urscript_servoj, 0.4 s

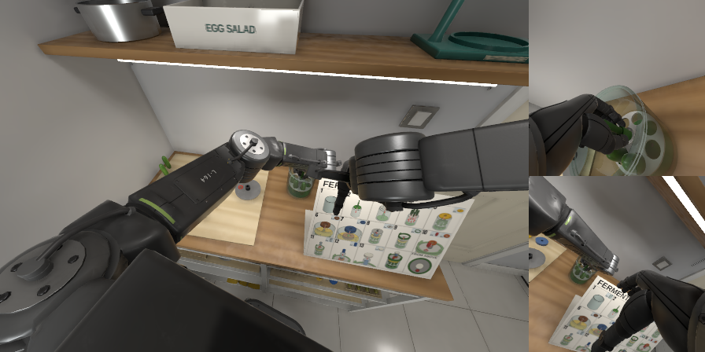R joints 135 22 -117 133 -101 68 -68, 402 -30 1217, 0 0 -100, 100 0 0, 81, tips 13 -10 103, 18 89 104, 3 90 105, -11 90 102, -24 88 86. L joints 80 2 -116 49 61 -73 112, 645 84 962, 0 1 -100, -65 -76 -1, 10, tips 13 -28 105, 20 -51 106, 5 -50 104, -8 -36 47, -18 -35 43. Torso joints 872. Base. Head 24 49. Camera 126 31 1539, 59 27 -76, 41 -91 0
servoj([2.3523, 0.3856, -2.0392, 2.3217, -1.7700, 1.1823, -1.1955]) # right
rq_move(0) # right
set_thumb([0.013, -0.010, 0.103]) # right
set_index([0.018, 0.089, 0.104]) # right
set_middle([0.003, 0.090, 0.105]) # right
set_ring([-0.011, 0.090, 0.102]) # right
set_little([-0.024, 0.088, 0.086]) # right
servoj([1.3917, 0.0268, -2.0251, 0.8563, 1.0594, -1.2794, 1.9557]) # left
rq_move(225) # left
set_thumb([0.013, -0.028, 0.105]) # left
set_index([0.020, -0.051, 0.106]) # left
set_middle([0.005, -0.050, 0.104]) # left
set_ring([-0.008, -0.036, 0.047]) # left
set_little([-0.018, -0.035, 0.043]) # left
set_torso([0.872])
set_base([0.000, 0.000, 0.0000])
set_head([0.4194, 0.8601])

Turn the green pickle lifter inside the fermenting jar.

rq_move(218) # left
set_thumb([0.013, -0.026, 0.104]) # left
set_index([0.021, -0.052, 0.105]) # left
set_middle([0.005, -0.052, 0.104]) # left
set_ring([-0.008, -0.036, 0.048]) # left
set_little([-0.019, -0.035, 0.044]) # left
set_base([0.000, 0.000, 0.0005])
